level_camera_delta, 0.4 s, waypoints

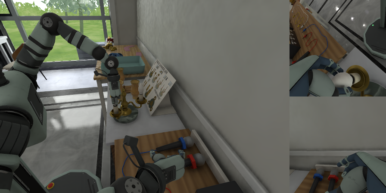R 68 360 250, -1 57 82, 100 -1 1, 47, tips 12 -1 104, 12 79 105, 5 37 62, -9 34 55. L -163 443 638, -9 93 36, -26 -37 89, 31, tips 14 -17 105, 20 -60 105, 5 -60 104, -8 -36 47. Base. Camera 648, 1 55 83, 100 -1 0

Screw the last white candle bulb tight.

R501501499500500500499t500499500i500500500m500500500 L499500499502610500486t498486497i499505499m500504499r500500500 B500500500
